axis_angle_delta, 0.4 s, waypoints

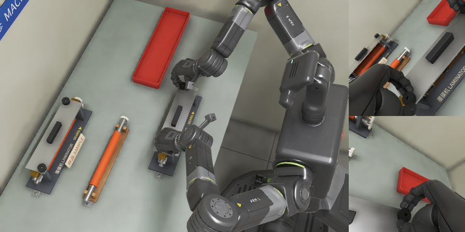R 487 -126 117, 0 -1 -100, 95 -31 0, 21, tips 16 29 124, 24 63 125, 6 66 126, -10 43 56, -22 42 51. L 442 130 117, 0 0 -100, -95 31 0, 19, tips 16 -30 124, 24 -64 125, 6 -66 125, -10 -43 56, -22 -42 51. Base. Camera 219 784 1456, 16 -49 -85, -95 -33 1

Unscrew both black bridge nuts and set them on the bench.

right position: -0.3 -0.2 0.0; rotation: 0.02 0.00 1.00 43.9; gripper: 0.5; thumb: 0.0 2.1 -0.7; index: -0.1 -0.9 -0.3; middle: -0.1 -1.2 -0.5; ring: 0.0 0.0 0.1; little: 0.0 0.0 0.1
left position: 0.2 -0.1 0.0; rotation: 0.01 0.00 1.00 44.2; gripper: 0.5; thumb: 0.0 -1.0 -0.3; index: -0.1 0.4 -0.1; middle: 0.0 0.8 -0.3; ring: 0.0 0.0 0.0; little: 0.1 0.0 0.0
base: 0.0 0.1 0.0
